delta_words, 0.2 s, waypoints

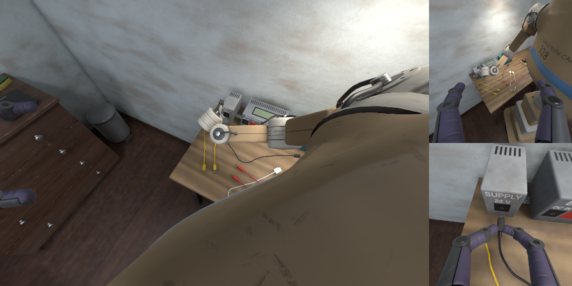R 43 637 512, 25 76 60, 92 0 -38, 6, tips 0 -12 143, 0 11 143. L -248 181 104, 79 43 43, 47 0 -88, 126, tips 0 75 146, 0 -74 147. Base. Head -38 59. Camera 1512, 0 86 51, 100 0 0

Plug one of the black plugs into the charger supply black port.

R right 1 down 2 away 1 close 6t500529482i500457468 L right 1 tipaway 0 B500500500
